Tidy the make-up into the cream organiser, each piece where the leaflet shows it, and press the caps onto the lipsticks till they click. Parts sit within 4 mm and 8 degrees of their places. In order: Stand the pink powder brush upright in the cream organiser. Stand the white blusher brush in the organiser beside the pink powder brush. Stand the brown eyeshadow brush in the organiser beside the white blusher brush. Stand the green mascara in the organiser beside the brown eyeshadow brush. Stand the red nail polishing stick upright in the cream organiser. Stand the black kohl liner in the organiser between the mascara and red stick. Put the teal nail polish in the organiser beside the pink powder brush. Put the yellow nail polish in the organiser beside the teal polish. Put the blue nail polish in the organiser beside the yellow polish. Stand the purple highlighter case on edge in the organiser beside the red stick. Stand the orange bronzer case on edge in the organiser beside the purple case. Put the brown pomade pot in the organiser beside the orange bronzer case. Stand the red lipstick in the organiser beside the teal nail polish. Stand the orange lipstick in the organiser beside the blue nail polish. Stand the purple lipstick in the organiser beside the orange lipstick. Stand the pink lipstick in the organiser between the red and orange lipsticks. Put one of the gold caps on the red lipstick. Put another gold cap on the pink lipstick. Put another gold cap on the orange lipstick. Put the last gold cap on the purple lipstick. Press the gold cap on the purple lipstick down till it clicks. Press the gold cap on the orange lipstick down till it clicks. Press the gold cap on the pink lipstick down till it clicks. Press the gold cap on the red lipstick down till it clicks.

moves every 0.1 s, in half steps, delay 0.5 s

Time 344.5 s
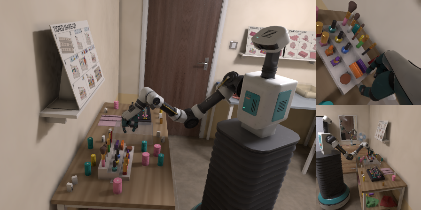C523 R474659522498600500410498456019t515523625i515571625m507544574r490540566l478539560e561651551

B505516420
B505515423
B505515428
B504514433
B504512440
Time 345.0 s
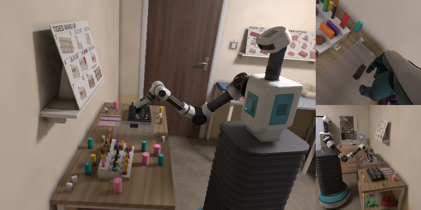C523 R486659563498600500401498485019t515523625i515571625m507544574r490540566l478539560e578651564

B503510448
B503509456
B502507466
B501505475
B501503485
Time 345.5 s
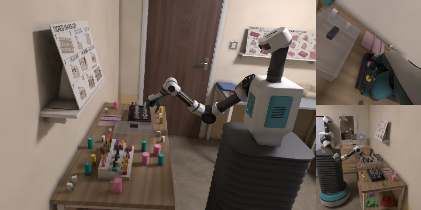C523 R509659595498600501401498513019t515523625i515571625m507544574r490540566l478539560e599651571

hold
hold
hold
hold
R504512499
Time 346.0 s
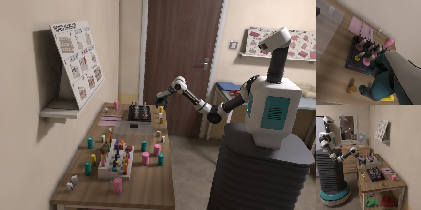C523 R520659606498600501403498524019t515523625i515571625m507544574r490540566l478539560e607651572

R506532500
R510554502499500498500
R511560504
R511556504499502498500
R510542502
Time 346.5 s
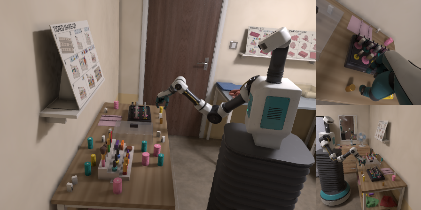C523 R520660607498600501403498524019t515523625i515571625m507544574r490540566l478539560e608651572

R504522499
hold
R500498497
hold
hold
